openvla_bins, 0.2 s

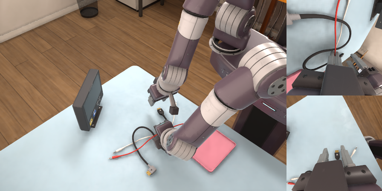R 53 15 936, -18 36 92, 89 -34 31, 42. L 60 129 859, -17 0 98, -42 -90 -7, 3. Base. Camera 762, -1 -67 -74

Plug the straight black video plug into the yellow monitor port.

128 128 128 128 128 128 113 128 128 128 128 128 128 0 128 128 128
